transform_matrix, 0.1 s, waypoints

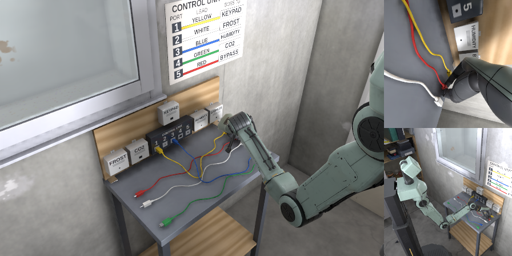R 721 -8 18, 24 -60 -77, 93 37 1, 0, tips 20 44 148, 21 70 150, 8 52 84, -13 48 74. Base. Camera -260 513 834, 78 -25 -58, -32 -95 -1
matrix: -0.276 0.930 0.242 0.721 0.714 0.367 -0.596 -0.008 -0.643 0.008 -0.766 0.018; gripper: 0.000; thumb: 0.020 0.044 0.148; index: 0.021 0.070 0.150; middle: 0.008 0.052 0.084; ring: -0.013 0.048 0.074
base: 0.000 0.000 0.000

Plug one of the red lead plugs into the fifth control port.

matrix: -0.288 0.927 0.239 0.720 0.707 0.375 -0.599 -0.008 -0.645 -0.004 -0.764 0.016; thumb: 0.022 0.060 0.143; index: 0.024 0.052 0.144; middle: 0.008 0.052 0.080; ring: -0.013 0.049 0.071
base: 0.000 0.000 0.001
